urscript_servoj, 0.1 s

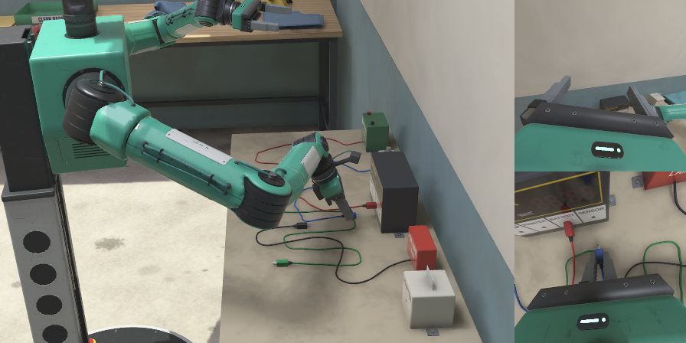R joints 66 31 -87 95 -139 76 79, 665 -134 48, 46 -7 -88, -16 -99 0, 13. L joints 61 64 -44 138 33 -49 -131, 563 194 480, 88 -47 -7, -47 -87 -12, 110. Torso joints 674. Camera 198 -1704 993, 13 88 -45, 99 -17 -4
servoj([1.1474, 0.5496, -1.5164, 1.6608, -2.4302, 1.3188, 1.3845]) # right
rq_move(225) # right
servoj([1.0598, 1.1249, -0.7636, 2.4119, 0.5794, -0.8495, -2.2825]) # left
rq_move(0) # left
set_torso([0.674])

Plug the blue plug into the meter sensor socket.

servoj([1.1509, 0.5419, -1.5129, 1.6340, -2.4231, 1.3081, 1.3668]) # right
rq_move(255) # right
servoj([1.0593, 1.1250, -0.7638, 2.4109, 0.5793, -0.8486, -2.2829]) # left
